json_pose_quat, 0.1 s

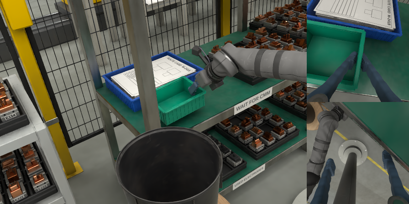R 416 0 1025, 0 0 -100, 38 -93 0, 124. L 637 88 620, 63 -32 -71, -45 -89 1, 4. Camera 215 961 1207, 48 -69 -54, -86 -50 -13
{"right": {"position": [0.416, 0.000, 1.025], "rotation": [0.000, 0.982, 0.191, 0.001], "gripper": 0.124}, "left": {"position": [0.637, 0.088, 0.620], "rotation": [0.092, 0.900, -0.211, 0.371], "gripper": 0.004}}

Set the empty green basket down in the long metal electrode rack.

{"right": {"rotation": [0.000, 0.982, 0.191, 0.000]}, "left": {"position": [0.645, 0.092, 0.592], "rotation": [0.092, 0.897, -0.223, 0.369], "gripper": 0.000}}
